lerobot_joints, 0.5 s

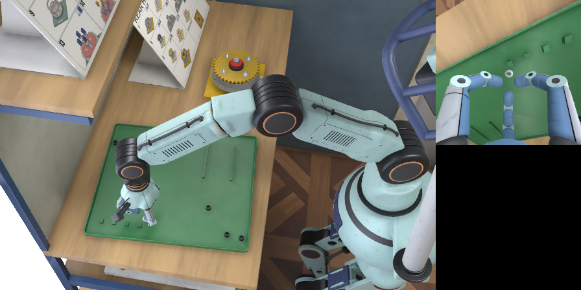R joints -16 45 68 -3 60 68, 585 168 41, -1 0 -100, 63 -77 0, 23, tips 0 -19 132, 17 10 133, -17 10 133. Torso joints 274. Base. Camera 290 795 1255, 9 -59 -81, -98 -17 1
{"j1.pos": -15.7, "j2.pos": 44.9, "j3.pos": 68.2, "j4.pos": -2.6, "j5.pos": 60.0, "j6.pos": 67.6, "grip.pos": 16, "thumb_x.pos": 0.0, "thumb_y.pos": -19.2, "thumb_z.pos": 132.1, "index_x.pos": 17.0, "index_y.pos": 9.8, "index_z.pos": 132.8, "middle_x.pos": -16.9, "middle_y.pos": 9.6, "middle_z.pos": 132.9, "t1.pos": 274.1, "forward.pos": 0.0, "left.pos": 0.0, "turn_left.pos": 0.0}

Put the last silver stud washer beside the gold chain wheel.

{"j1.pos": -15.8, "j2.pos": 45.7, "j3.pos": 68.3, "j4.pos": -2.8, "j5.pos": 59.0, "j6.pos": 67.9, "grip.pos": 16, "thumb_x.pos": 0.0, "thumb_y.pos": -18.4, "thumb_z.pos": 132.1, "index_x.pos": 17.0, "index_y.pos": 10.2, "index_z.pos": 133.0, "middle_x.pos": -17.1, "middle_y.pos": 9.6, "middle_z.pos": 133.1, "t1.pos": 274.1, "forward.pos": 0.0, "left.pos": 0.1, "turn_left.pos": 0.0}
